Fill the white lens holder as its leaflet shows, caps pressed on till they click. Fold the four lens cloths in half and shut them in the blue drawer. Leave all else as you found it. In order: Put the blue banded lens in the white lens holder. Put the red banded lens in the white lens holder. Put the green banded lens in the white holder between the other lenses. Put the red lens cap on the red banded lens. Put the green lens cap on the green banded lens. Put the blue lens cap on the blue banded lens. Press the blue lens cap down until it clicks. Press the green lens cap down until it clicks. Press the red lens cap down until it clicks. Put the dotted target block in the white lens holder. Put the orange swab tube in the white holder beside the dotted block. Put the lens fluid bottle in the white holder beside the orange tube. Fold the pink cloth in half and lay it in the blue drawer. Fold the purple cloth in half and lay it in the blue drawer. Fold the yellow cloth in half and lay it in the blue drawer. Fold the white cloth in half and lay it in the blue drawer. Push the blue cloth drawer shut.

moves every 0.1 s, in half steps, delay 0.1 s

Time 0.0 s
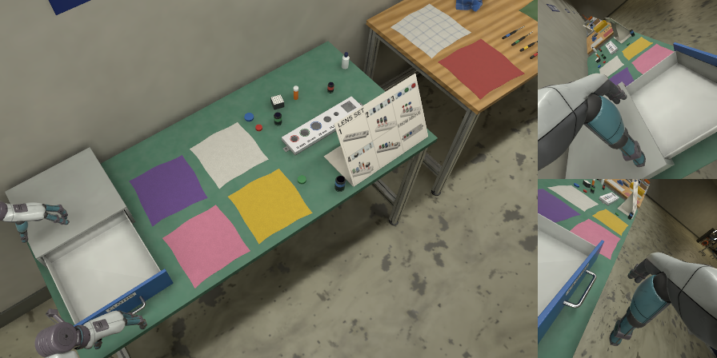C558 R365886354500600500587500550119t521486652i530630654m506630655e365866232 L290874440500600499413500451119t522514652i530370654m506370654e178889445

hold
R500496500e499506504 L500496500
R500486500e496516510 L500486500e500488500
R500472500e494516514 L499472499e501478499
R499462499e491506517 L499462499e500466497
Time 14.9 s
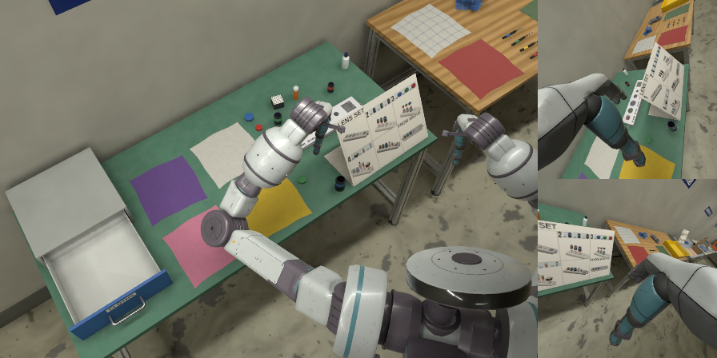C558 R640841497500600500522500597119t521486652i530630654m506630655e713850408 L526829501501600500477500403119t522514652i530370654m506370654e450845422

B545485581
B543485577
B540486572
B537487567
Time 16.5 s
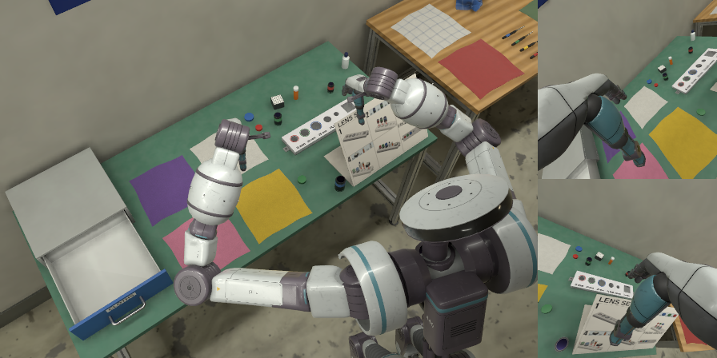C558 R562841539500600500472500596119t521486652i530630654m506630655e665850502 L460829487501600500528500404119t522514652i530370654m506370654e433845378

hold
R509500501e514494500 L506506502t500499500i500501500m500501500
R523500498e533484500 L516512501t500496501i500504501m500505500
R545500493e566468497 L535520501500498500500t500492501i500507501m500508500
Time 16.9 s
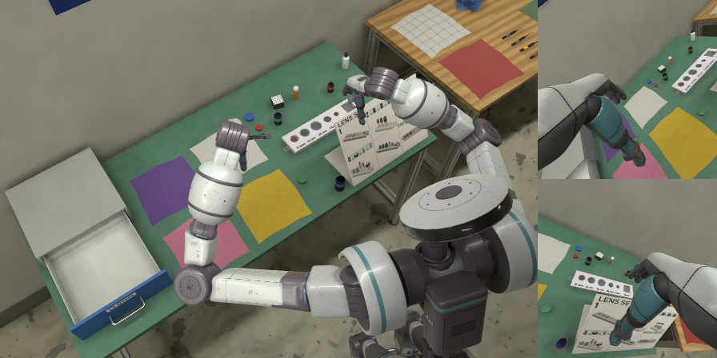C558 R563841539500600500472500596119t521486652i530630654m506630655e666849502 L461830487501600500528500404119t522513652i530371654m506370654e433845378

R564500489e595452492 L552530500500496500500t500490501i500510501m500510500
R583500489e618442483 L567540502500496500500t500489500i500511500m500511500
R594504486e615462472 L573548504500496500500t500490500i500510500m500511500
R597506486e604488464 L574548507500494500500t500490500i500510500m500511500e510518521
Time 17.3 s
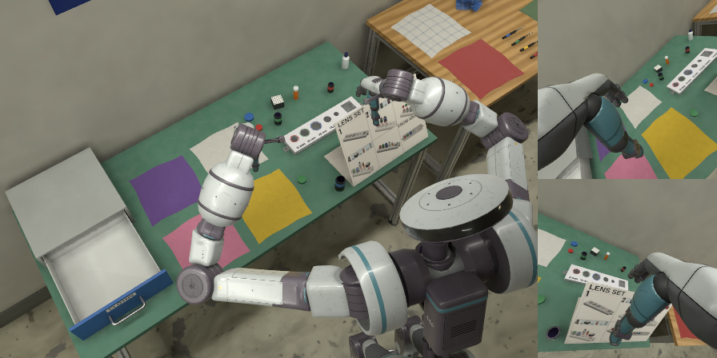C558 R577841537500600501472499596119t521486652i530630654m506630655e684840501 L472837487501600500530500405097t522501653i530384655m506383654e434849380

R595508485e595502459 L571550507499494502500i500510500m500511500e504502517
R594506486e593502455 L571550507499496502500t500494500i500504500m500505500e506504520
R594508486e591500451 L571550507500496500500t500495500i500504500m500505500e512520529
R594510486e591498447 L570552509501496498500t500496500i500503500
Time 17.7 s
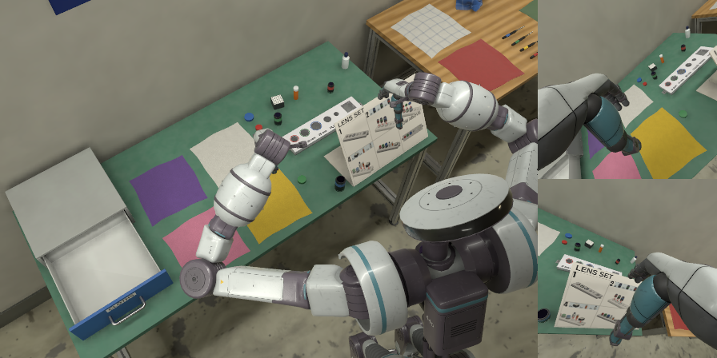C558 R597842534500600501472499596119t521486652i530630654m506630655e705839492 L487847488500600500534500406078t522492653i530394655m506394654e436851384

R595512485e590496441 L569552511500494500500t500499500i500501500m500501500
R592510485e590490434 L568552512500494500500t500490500i500506500m500503500
R592512485 L570552514500496500500t500498500i500501500m500501500e522520540
R593512484 L570552514500496500500t500494500i500504500m500503500e516508539
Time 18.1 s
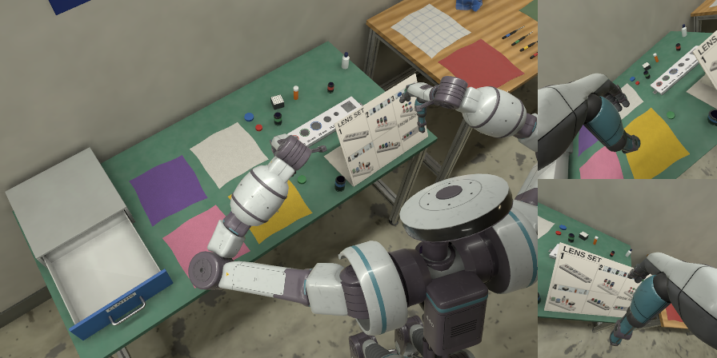C558 R616845531500600501472499596119t521486652i530630654m506630655e724838480 L501859491500600500538500407068t522486653i530398655m506397654e441858392

R593512484498502499500 L567552514500496500500t499503500i500498500m500499500e521516542
R592512485498506499500e576480418 L566552516500496500500e530530545
R591516484499506502500e573474411 L565554518500494500500m500499500
R591520484499506502500 L565556518500490500500
